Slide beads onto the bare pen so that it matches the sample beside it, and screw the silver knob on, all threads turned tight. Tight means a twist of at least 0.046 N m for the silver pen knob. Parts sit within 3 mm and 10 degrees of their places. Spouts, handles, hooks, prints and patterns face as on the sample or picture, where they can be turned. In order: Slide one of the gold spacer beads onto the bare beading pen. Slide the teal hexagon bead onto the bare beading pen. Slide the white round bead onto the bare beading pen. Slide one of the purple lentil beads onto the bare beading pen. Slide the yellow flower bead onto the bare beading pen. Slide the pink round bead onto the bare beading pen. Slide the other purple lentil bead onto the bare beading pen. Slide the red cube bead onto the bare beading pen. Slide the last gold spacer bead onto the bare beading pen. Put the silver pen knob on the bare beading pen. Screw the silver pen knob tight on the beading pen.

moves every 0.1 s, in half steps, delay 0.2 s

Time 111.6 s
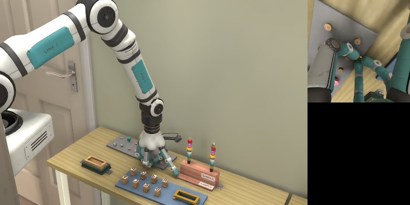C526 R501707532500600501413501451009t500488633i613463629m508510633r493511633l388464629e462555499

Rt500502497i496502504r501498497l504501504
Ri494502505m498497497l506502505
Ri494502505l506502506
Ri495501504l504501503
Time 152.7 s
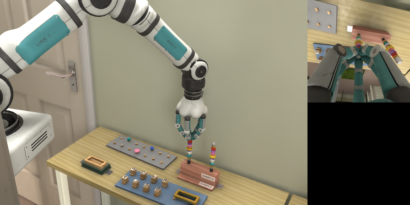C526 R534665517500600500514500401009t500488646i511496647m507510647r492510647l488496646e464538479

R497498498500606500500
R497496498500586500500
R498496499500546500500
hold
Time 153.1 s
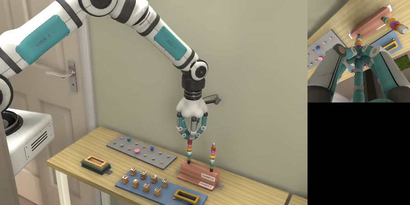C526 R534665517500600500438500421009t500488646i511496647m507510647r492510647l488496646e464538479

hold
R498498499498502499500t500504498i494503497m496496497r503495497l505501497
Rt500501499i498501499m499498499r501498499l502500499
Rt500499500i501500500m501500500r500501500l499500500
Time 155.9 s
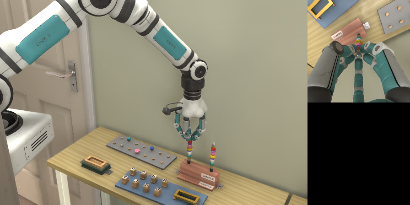C526 R534665517500600500536500593019t500483647i516494647m510514647r489514646l484495646e464538479

R497498498500392500500
R497498498500392500500
R498498499500392500500
R498498499500394500500
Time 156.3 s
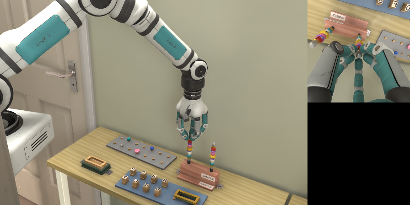C526 R534665517500600500458500591019t500483647i516494647m510514647r489514646l484495646e464538479

R498498499500394500500
R497498498498392499500
R497498498498392499500
R498496499500414500500
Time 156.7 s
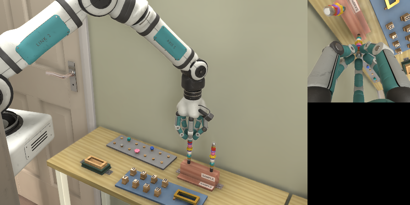C526 R534665517500600500406500533019t500483647i516494647m510514647r489514646l484495646e464538479

R498496499500456500500
hold
hold
R498498499500504500500t500501500i498501500m499498500
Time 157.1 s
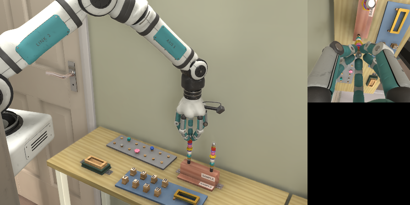C526 R534665517500600499403500476019t500483647i516494647m510514647r489514646l484495646e464538480

R498498499500510500500t500505500i495502500m497496500r503497501l504501501
R499498497501516498500i494502500m497495500
R497498498501524498500t500505500i494502499m497495499r503496500l505502500
R497498498502556501500t500505500i494502499m497495499r504495499l506502499
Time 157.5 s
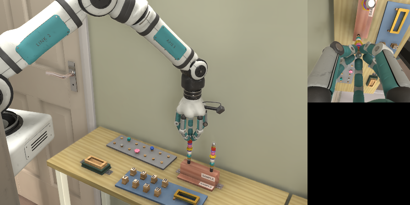C526 R534665517500600499403500477017t500484647i515495647m509513647r490514646l484495647e464538480

R498498499502588501500t500501500i497501499m499498499r501498499l503501499
R498498499500604500500t500504497i493502496m496494496r504494496l507502496
R497498501500606500500t500505496i491503494m494493494r505493494l509502494
R498498499500606500500i492503495m494493495r505493495
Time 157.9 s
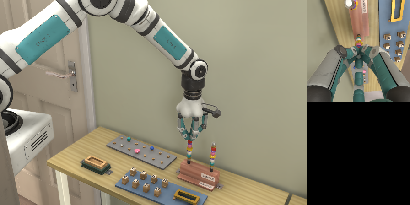C526 R535665516500600500402500518010t500488648i511496648m508510648r492512648l487496648e464538479

R497496498501606498500m495494496r504494496l508502495
R497496498501608498500l508502496
R498498499500608500500
R498498499502606501500
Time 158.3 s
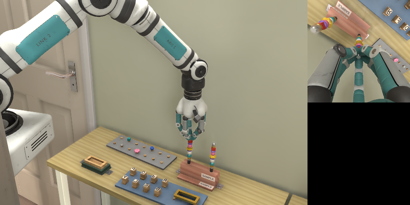C526 R534665517500600500444501583009t500488646i511496647m507510647r492511646l488496647e464538479

R498498499503606499500
R498496499500606500500
R498496499500606500500
R498498499500606500500
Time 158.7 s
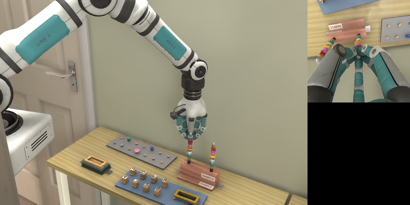C526 R534665517500600500520500598009t500488646i511496647m507510647r492511647l488496647e464538479

R497498498500608500500
R497498498500608500500
R497498498501606498500
R498498499501606498500
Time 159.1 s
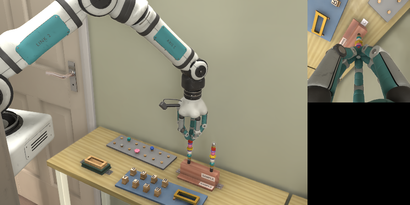C526 R534665517500600500584500554009t500488646i511496647m507510647r492511647l488496647e464538479

R498498499502606501500
R498498499502606501500
R497498498500606500500
R497498498500606500500
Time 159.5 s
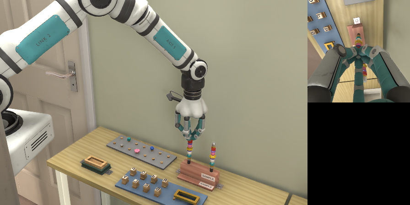C526 R534665517500600500597500478009t500488646i511496647m507510647r492511647l488496647e464538479

R498496499501608498500
R498496499501608498500
R497498498500606500500
R497498498500606500500
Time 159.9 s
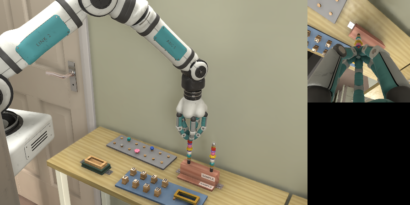C526 R534665517500600500552500414009t500488646i511496647m507510647r492511647l488496647e464538479

R498498499500606500500
R498498499502606501500
R498498499502606501500
R497496498500588500500
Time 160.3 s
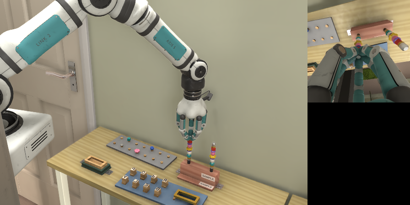C526 R534665517500600500475500403009t500488646i511496647m507510647r492511647l488496647e464538479

R497496498500546500500
hold
hold
R498498499498502499500t500504498i494503497m496495497r503495498l507501497
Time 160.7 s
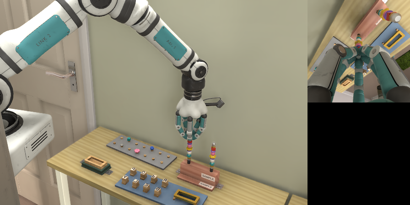C526 R534665517500600501425500434009t500488646i511496647m507510647r492511647l488496647e464538479

Rt500501499i498501499m498498499r501498499l503500499
R498498499500500500500t500499500i501500500m501500500r500500499l499500500
R498498499500496500500r500501500
R497498498500486500500t500499500m501501500r500501500
